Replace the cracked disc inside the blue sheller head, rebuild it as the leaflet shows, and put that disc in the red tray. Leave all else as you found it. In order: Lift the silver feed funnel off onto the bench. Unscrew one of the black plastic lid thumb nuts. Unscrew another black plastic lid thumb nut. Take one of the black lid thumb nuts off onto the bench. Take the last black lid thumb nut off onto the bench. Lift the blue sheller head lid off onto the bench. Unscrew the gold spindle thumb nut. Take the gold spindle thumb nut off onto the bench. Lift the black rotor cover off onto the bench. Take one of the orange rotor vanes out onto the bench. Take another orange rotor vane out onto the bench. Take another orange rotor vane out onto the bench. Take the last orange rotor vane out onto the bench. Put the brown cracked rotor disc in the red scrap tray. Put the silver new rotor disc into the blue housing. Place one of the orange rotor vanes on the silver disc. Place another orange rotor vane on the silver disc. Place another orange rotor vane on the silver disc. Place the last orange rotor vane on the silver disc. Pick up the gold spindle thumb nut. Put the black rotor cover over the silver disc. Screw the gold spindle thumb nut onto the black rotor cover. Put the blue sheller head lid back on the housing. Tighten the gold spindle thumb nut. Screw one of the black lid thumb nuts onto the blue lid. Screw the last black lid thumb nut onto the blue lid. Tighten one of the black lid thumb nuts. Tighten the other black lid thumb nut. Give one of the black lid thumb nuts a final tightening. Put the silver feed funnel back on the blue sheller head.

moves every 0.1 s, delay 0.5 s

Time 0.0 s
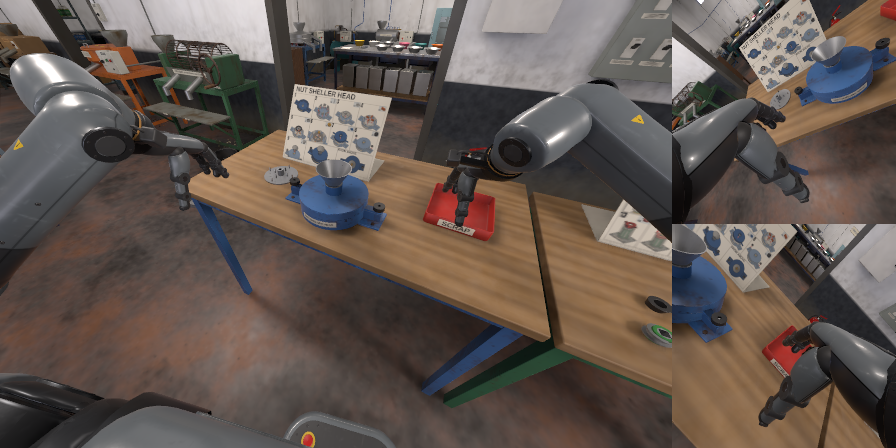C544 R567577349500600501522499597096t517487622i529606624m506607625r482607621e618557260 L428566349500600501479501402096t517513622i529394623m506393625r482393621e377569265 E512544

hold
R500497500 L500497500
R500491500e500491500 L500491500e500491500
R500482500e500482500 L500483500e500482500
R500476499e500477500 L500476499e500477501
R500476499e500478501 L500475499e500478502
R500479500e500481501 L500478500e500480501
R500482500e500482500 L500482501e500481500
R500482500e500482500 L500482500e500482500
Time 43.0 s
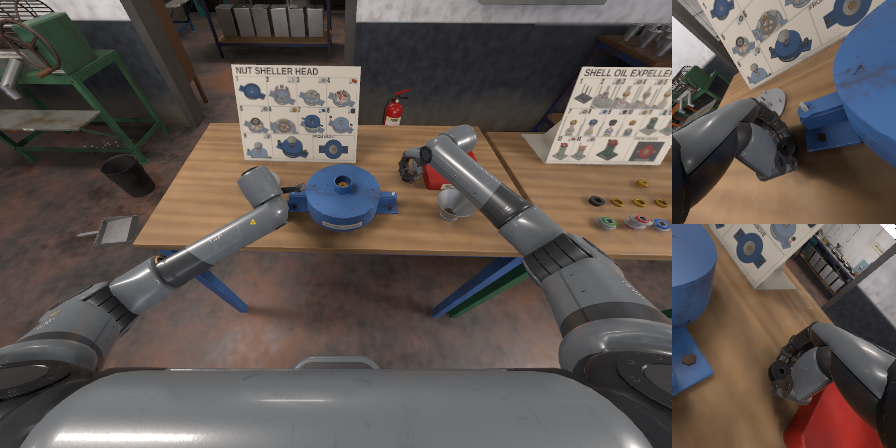C554 R562631397500600501463499593026t516524623i525568625m506565624r486543557e594584288 L451632362499600502537502407027t517476623i525432625m506434624r486458556e399596273 E500554

R503458491t500494500i501508500r500497507 L515458502500505500500t500513500i501486500m500485500r500502506
R508457481i500504500r500498507 L528460503500507500500t500516500i502483500m500483500r500501506
R512465470m500502500r500499505 L539467505500508501500t500517500i502482500m500482500r500501505
R515474463e530491471 L547476507500508501500t500515500i501486500m500484500r500500504e525492531
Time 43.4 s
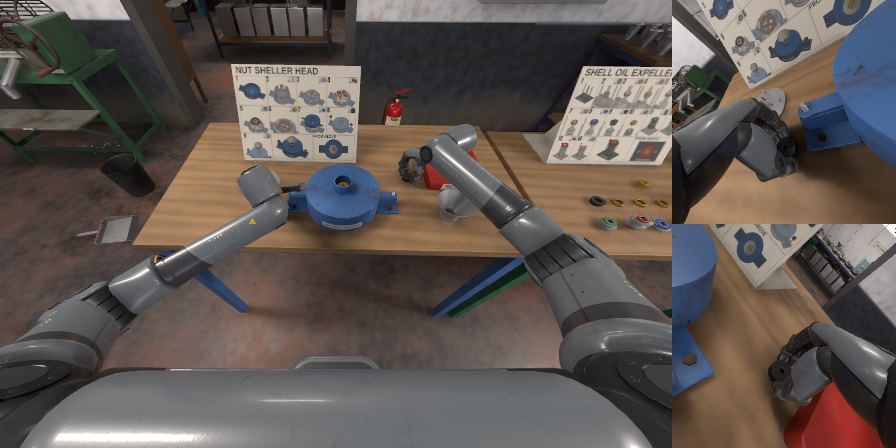C554 R562630397500600500463500593031t516522624i526570625m506568624r486543557e594584288 L451631362499600501537501407032t516478623i526430625m506431624r486458556e399595273 E500554

R516482460e529491468 L550482508500507500500i501491500m500490500e529491530
R513490466r500500501e522493472 L551487508500507500500
R509496476 L551490508500508500500
R505500488 L551494509500508500500
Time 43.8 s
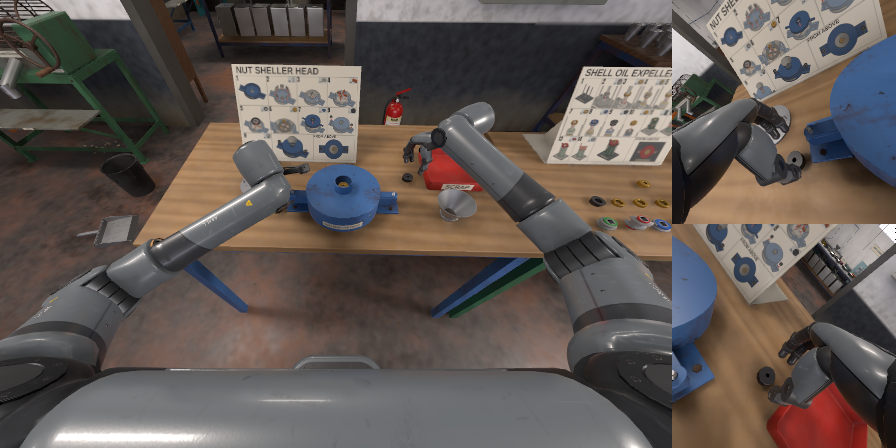C554 R564614393500600501463500593048t516515624i526579625m506578625r487540563e601579285 L458616363500600501531501405060t516492624i527415625m506416624r487460563e401592279 E500554

L549496509500507499500
R500501500 L539498506500506499500
L527499504501504500500
L513499502
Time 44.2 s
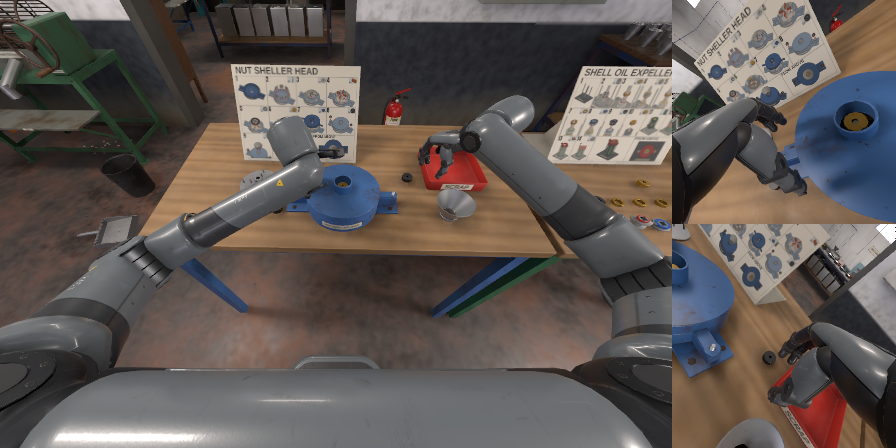C554 R569606377500600501463499593049t516514624i526579625m506579625r487540566e612576273 L479607367499600501520501402090t516507624i528400625m506400625r487460566e414589293 E500554

hold
hold
hold
hold
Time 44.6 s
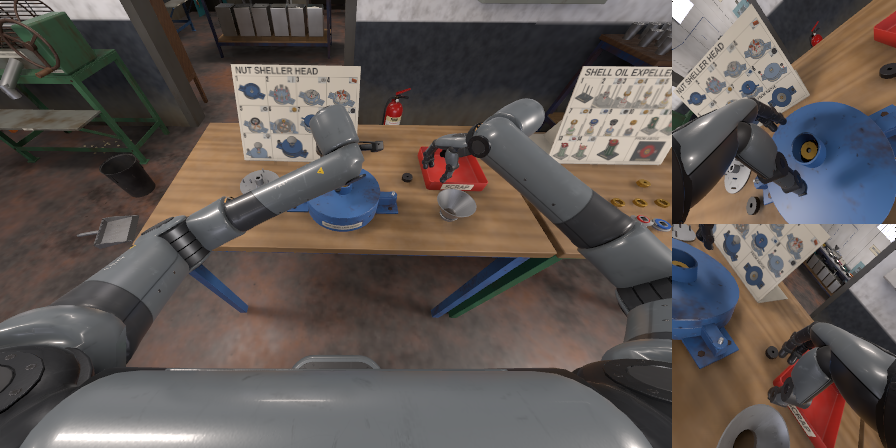C554 R571606374500600500463500593049t516514624i526579625m506579625r487540567e614576269 L500605370499600500509501400090t516507624i528400625m506400625r487460567e428586300 E500554

L499510498500501499500t501497500i500502500m500503500
L498520497499501499500t501491500i499507500m500508500e493506495
L498524498t500488500i499510500m500512500
L499520500t500489500i499510500m500512500
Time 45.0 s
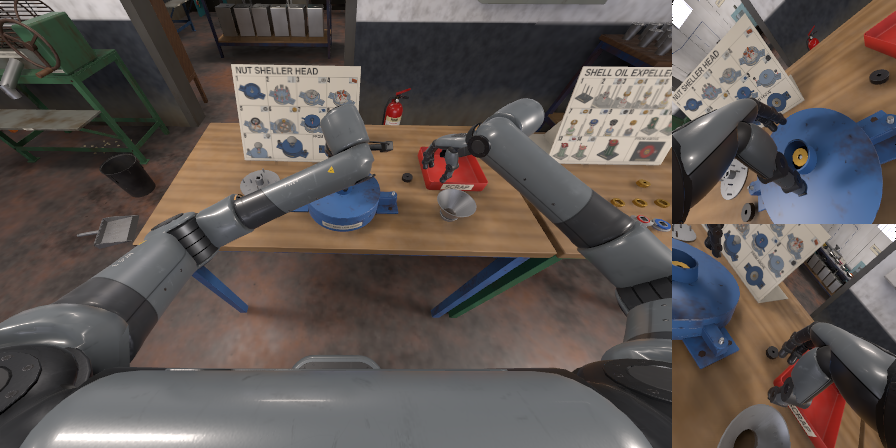C554 R571606374500600500463500593049t516514624i526579625m506579625r487540567e614576270 L503605370499600501508502400090t516507624i528400625m506400625r487460567e431585301 E500554

L501513500t500489500i499509500m500512500
Lt500488500i499510500m500512500
L500500499t500489500i499509500m500512500
Lt500490500i499510500m500512500
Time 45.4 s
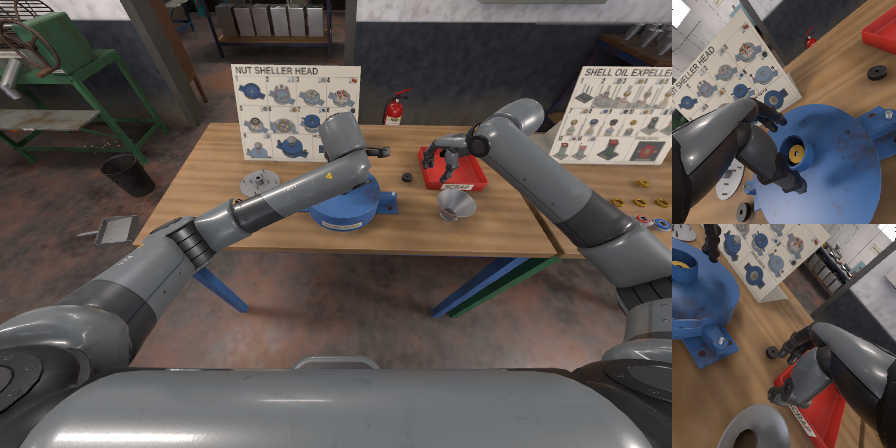C554 R571606374500600500463500593049t516514624i526579625m506579625r487540567e614576270 L503609370500600501507501400083t517503624i528403625m506403625r487460567e429587300 E500554

Lt500504500i499511500m500500499
Lt500497499i500502499m500503498
Lt501484497i500505498m500507497r500500498
L500499499t502471494i499509497m500512497r500500497
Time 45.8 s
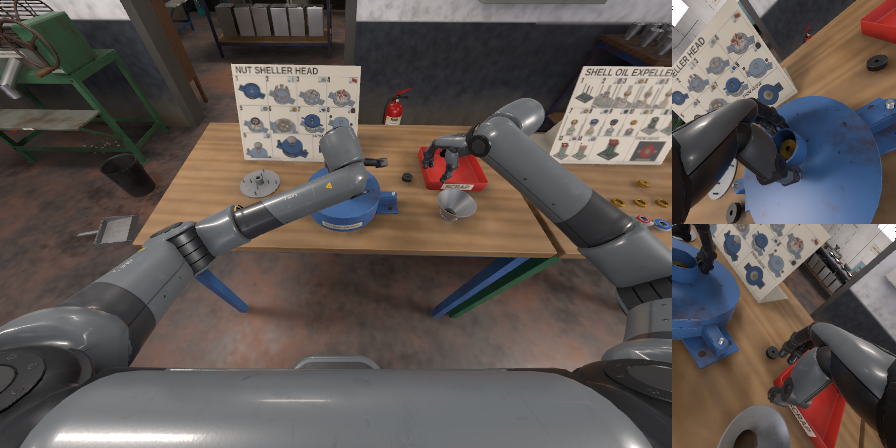C554 R571606374500600500463500593049t516514624i526579625m506579625r487540567e614576270 L503615370500600501507501400055t517489624i527416625m506419625r487460567e429588299 E500554

L500494500t502470494i499512498m500513497
L500487500t502470493i499514498m500516496r500500497
L500476500i499515498r500500497
L500470500m500517496
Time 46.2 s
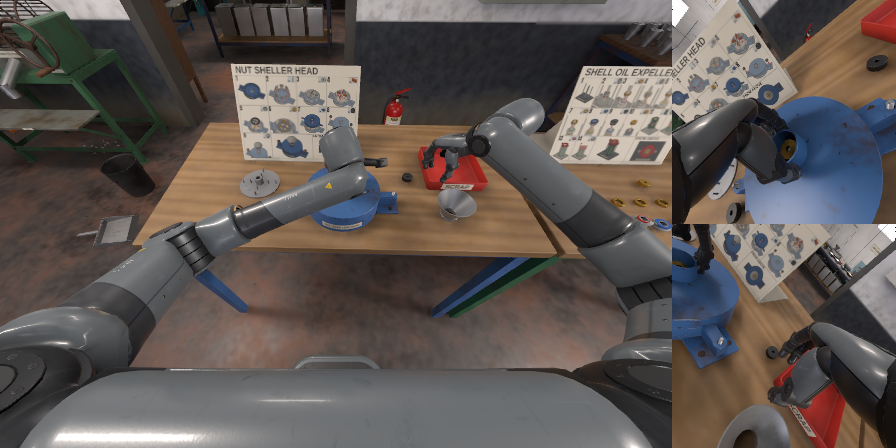C554 R571606374500600500463500593049t516514624i526579625m506579625r487540567e614576270 L503615370500600501507501400049t517488624i526423626m506423624r487460567e429588298 E500554

L500470499r500500497
L500477499
L500488499
L500494500r500499498
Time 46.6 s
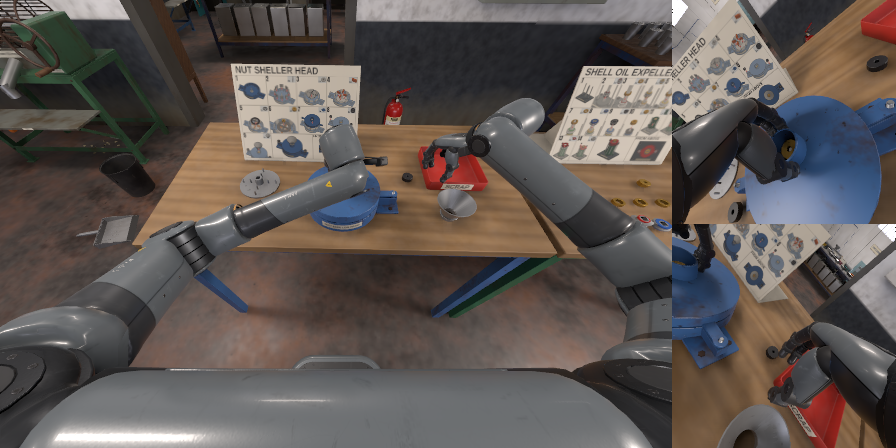C554 R571606374500600500463500593049t516514624i526579625m506579625r487540567e614576269 L503613369500600500507500400046t517484624i526422624m506423624r487460563e429588299 E500554

hold
hold
Lr500499499
hold
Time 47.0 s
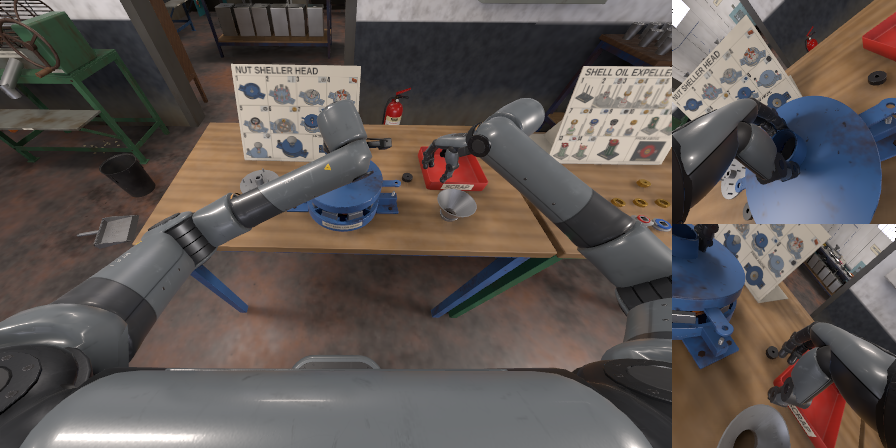C554 R571606374500600500463500593049t516514624i526579625m506579625r487540567e614576270 L503603370500600501507501400045t517485624i526423625m506423625r487460560e430585301 E500554

R494499499500501500500t500495500i500505500m500505500 L494497500
R484499498500504500500t500490500i501510500m500510500 L484496502500498500500
R471500497500507500500 L471495504500495500500e482499496
R458500497500510500500 L458494506500493500500e475499493
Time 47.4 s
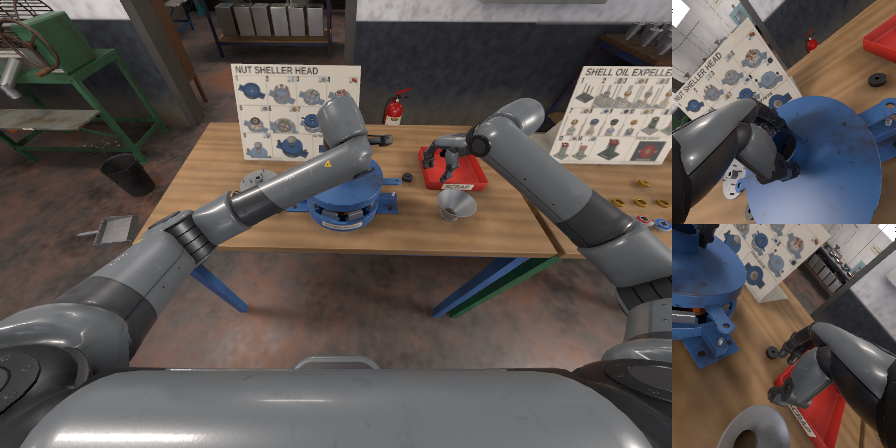C554 R571606374500600500463500593049t516514624i526579625m506579625r487540567e614576270 L503602370500600500507501400045t517485624i526423625m506423625r487459558e430584301 E500554

R450500496500512500500 L451494507500493500500e472500490
R447500496500513500500 L449495508500492500500e472500488
R448500496501513499500 L449497507500492500500e473499488
R448501496501513499500 L449497508500492501500e474499487
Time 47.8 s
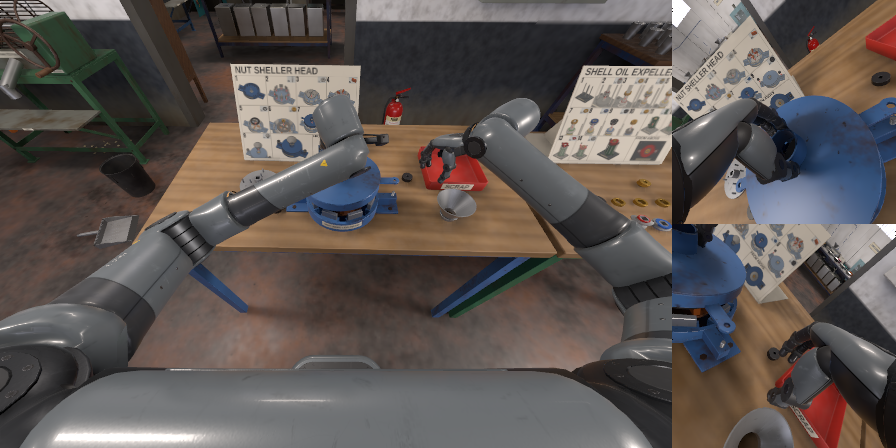C554 R568606373500600500465500594057t516510624i527584625m506584625r487540567e613576270 L500601370500600501508501400045t517485624i526423625m506423625r487458557e428584301 E500554

R448502496500513500500 L449498508500492501500e476498487
R449502496500513500500 L449498508500492500500e477497486
R449503496500512500500 L449499507500492500500e479498486
R450503496500512500500 L449500507501492501500e480497486
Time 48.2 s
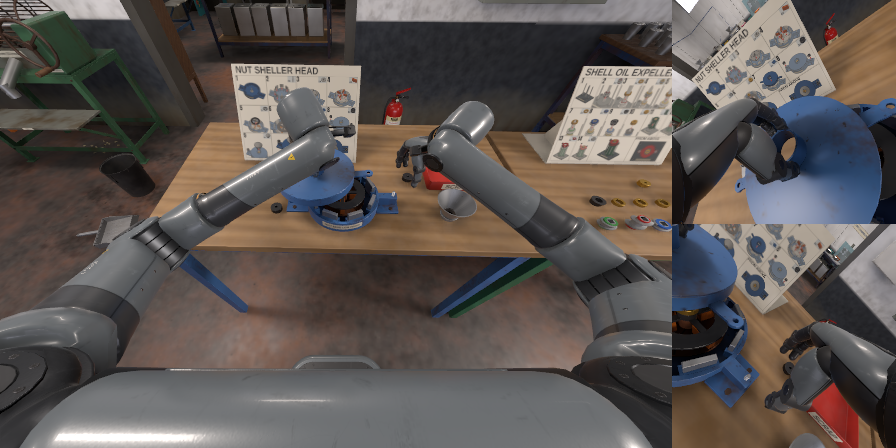C554 R548606372500600499482500598068t516504624i527589625m506589625r487540567e606582278 L480600373500600501519501402045t517485624i526423625m506423625r487458557e417584297 E500554

R457502496500511500500 L450501507501492501500e481496487
R468502497501508500500 L450502508500492500500e483496488
R481502497501504500500 L450502508500492500500e485496488
R493500498500501500500 L451503507500492500500e487496489
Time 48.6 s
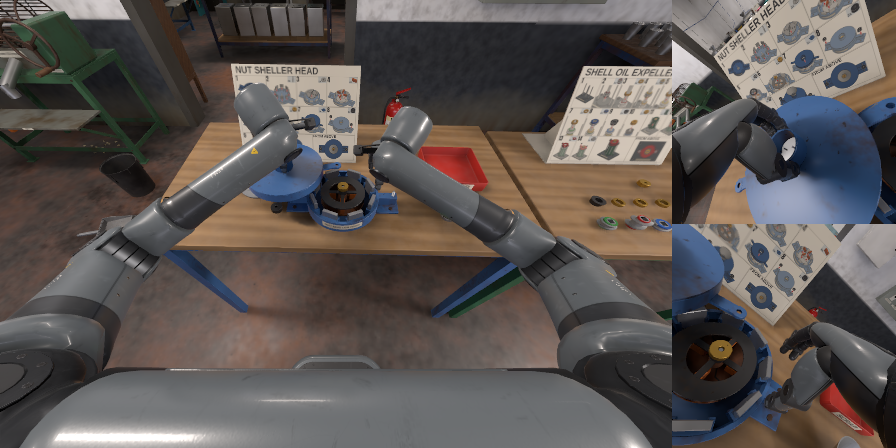C554 R525607371500600500502500600068t516504624i527589625m506589625r487540567e591586289 L458600377500600500531501405045t517485624i526423625m506423625r487458557e407584291 E500554

L451504507501492500500e488496490
L451506507501492501500e490496491
L451508508500492501500e492496493
L451511507500492500500e493496495
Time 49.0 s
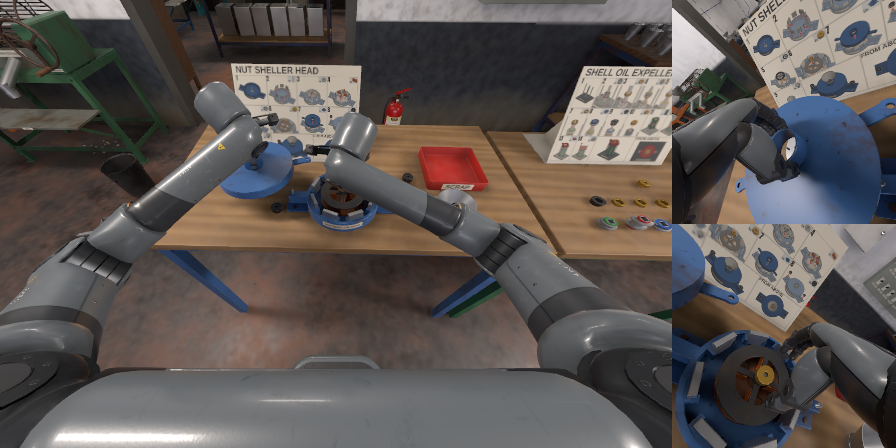C554 R507608370500600500518500598068t516504624i527589625m506589625r487540567e575587296 L435601380499600501542501409045t517485624i526423625m506423625r487458557e399582285 E500554

L453514507501492500500e495498495
L455518507501492501500e498499497
L463525505500492501500
L477531503500494500500
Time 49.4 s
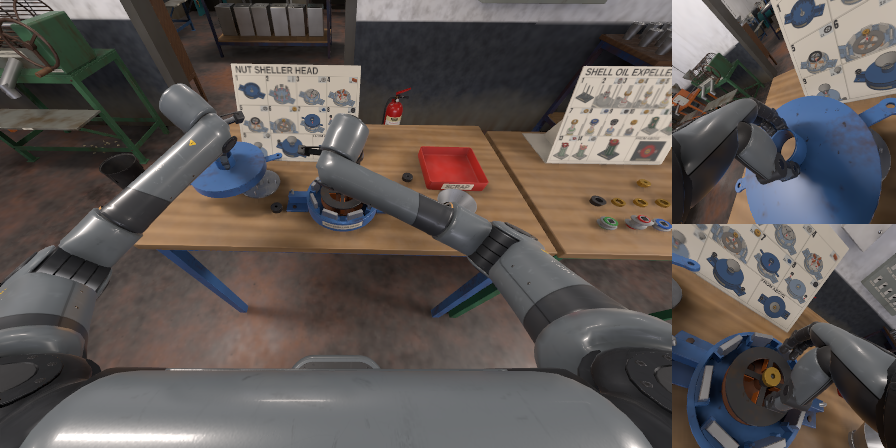C554 R505608370500600500519500598068t516504624i527589625m506589625r487540567e573587297 L413604384499600501552501415045t517485624i526423625m506423625r487458557e393581281 E500554

L490530501501496500500
L498521500
L501511500
hold
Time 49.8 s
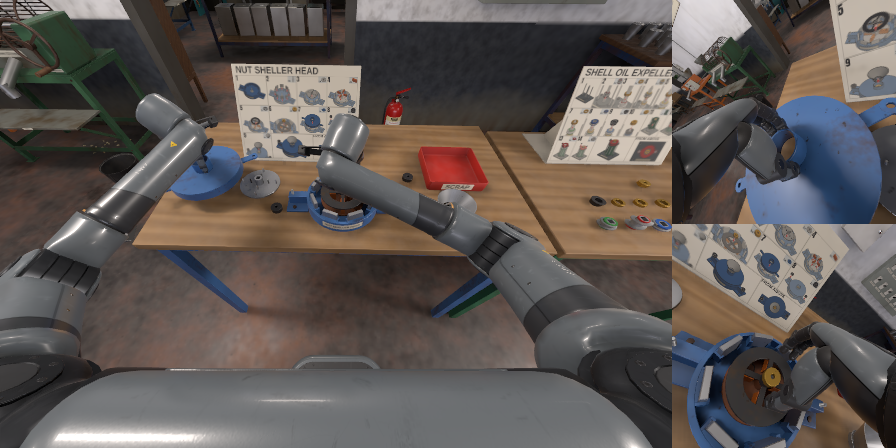C554 R505609370500600500519500598068t516504624i527589625m506589625r487540567e573587297 L392612387499600501562501422045t517485624i526423625m506423625r487458557e392580279 E500554

hold
L501501499
hold
R500504500t501506500i500496500m500494500 L501502499t501485498i500507499m500508498
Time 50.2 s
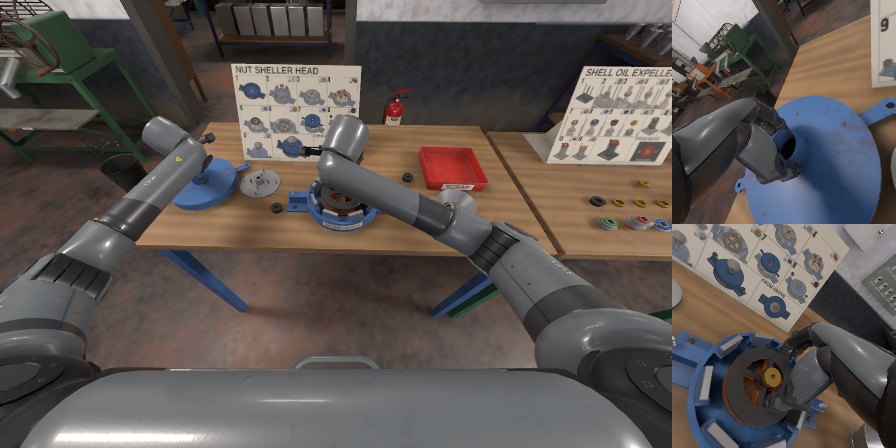C554 R505609369500600500519500598068t516504624i527589625m506589625r487540567e574587297 L385625388499600501567501426045t517485624i526423625m506423625r487458557e394583278 E500554

R500511499t501512500i499490500m500489500 L501501499t500501500i500501500m500501500
R500515499501501500500t500513500i499490500m500488500 L501500499i500499500m500499500
R500516500t500511500i499489500m500488500 Lt500502500i500499500m500499500
R500512500t500510500i499488500m500487500 L500496500t500501500i500498500m500498500
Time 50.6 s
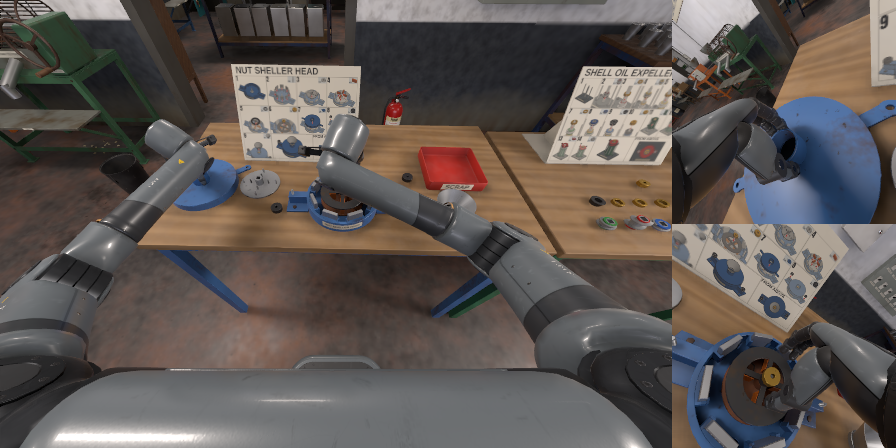C554 R505609370500600500519500598068t516504624i527589625m506589625r487540567e573587297 L385625388499600501567502426045t517485624i526423625m506423625r487458557e394584279 E500554

R500505500t500509500i499487500m500487500 L500489500t500502500i500498500m500498500
R500501499t500509500i499486500m500487500 L502478499500503500500t500507500i501492500m500492500r500501503
Rt500510500i499488500m500494500 L504469499500507500500t500509500i501491500m500491500r500501505
Rt500503499i500496499m500496498 L511467497500511500500t500507500r500501505
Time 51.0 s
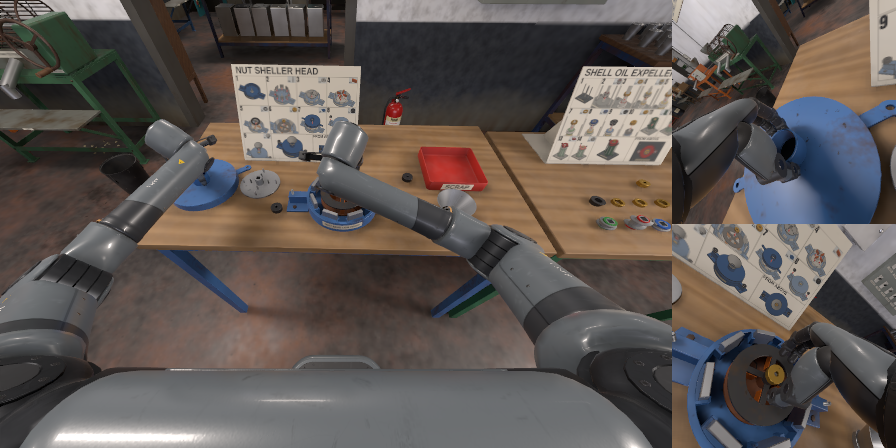C554 R505613370500600501520499598049t517514624i527581625m506579625r487540567e573589296 L385625388499600501567502426049t517487624i526421625m506422625r487458557e393584279 E500554

Rt501514495i499492496m500492495r500500498 L522474495500514500500r500501506e491491496
R500501499500491500500t502524491i499487494m500487493r500500497 L530481494500516500500t500501500
R500500499500476500500t503527490i499485494m500485493 L534488493499517500500r500500503
R500499499500467500500t502523493i499487496m500488495r500500497 L536492493499517500500r500500502
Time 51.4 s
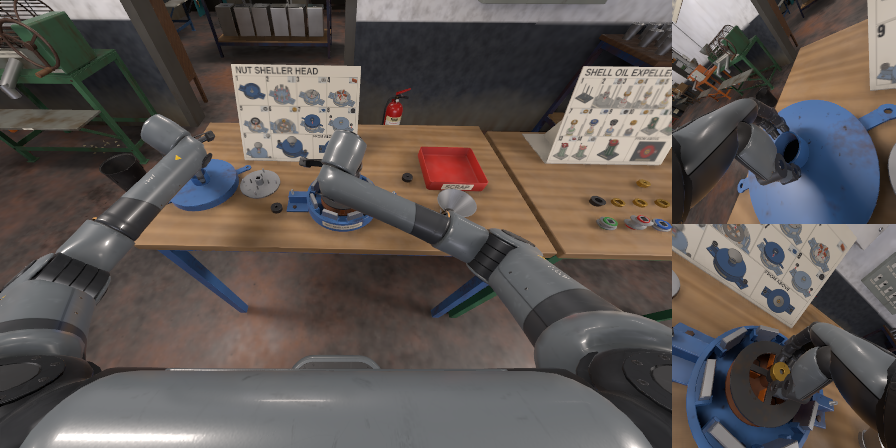C554 R505616370500600501520499598026t517524624i525567626m506565626r487540567e573590295 L386620388499600501566502425055t516489624i527418625m506418625r487458558e393582279 E500554

R500499499500463500500t502524493i499486496m500487495r500500497 L537494493500517500500
R500499499500463500500t502525492m500486494e525487496 L536496493500517500500
R501499499500463501500r500500497 L536498492499517499500
R501499499500471501500 L536499493499517499500
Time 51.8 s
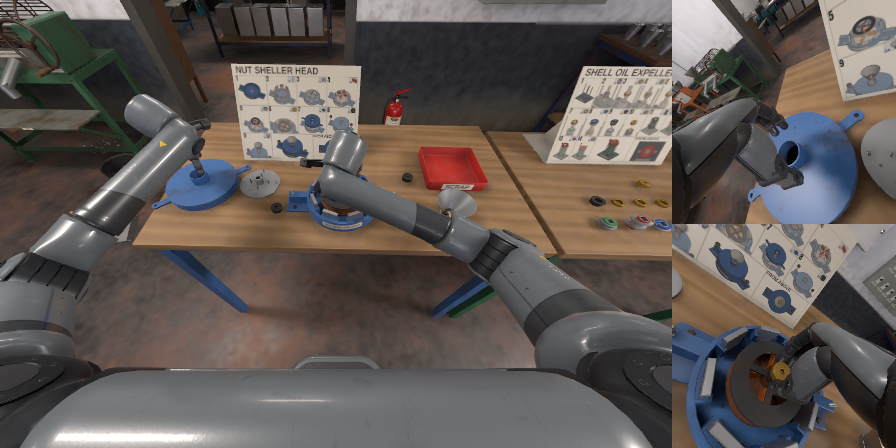C554 R505616370500600501515499599023t517525623i525566625m506564625r487540565e575590295 L394609387499600502549502413069t516496624i527411625m506411625r487460565e389579277 E500554

R500499499500486500500 L536499493500517500500
Ri499485495r500501498 L533499493500515500500
L526499494500512499500
L516499497500507499500
